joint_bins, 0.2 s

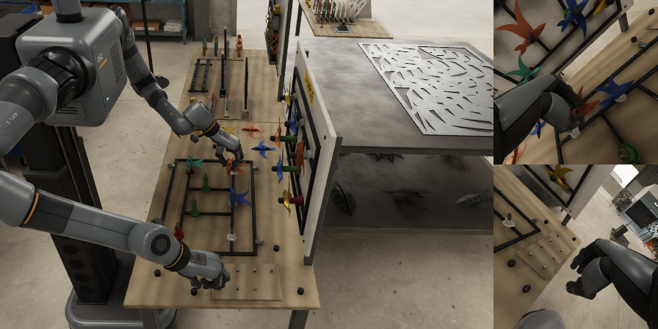R joints -31 90 -17 115 32 -13 47, 421 -442 131, 2 0 -100, 99 17 2, 26, tips 16 25 124, 25 68 125, 6 68 124, -13 40 66. L joints 6 30 -53 114 -11 -70 58, 461 64 108, 4 1 -100, -100 9 -4, 16, tips 16 -30 123, 25 -62 124, 6 -62 124, -13 -42 57. Torso joints 774. Base. Camera 485 -966 913, 3 79 -62, 100 -1 4

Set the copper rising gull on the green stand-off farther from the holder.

128 128 128 128 128 128 128 71 128 128 128 128 128 128 128 128 128 128 128 128 113 125 115 144 103 113 140 3 128 128 128 128 128 128 128 128 128 128 128 128 128 128 128 128
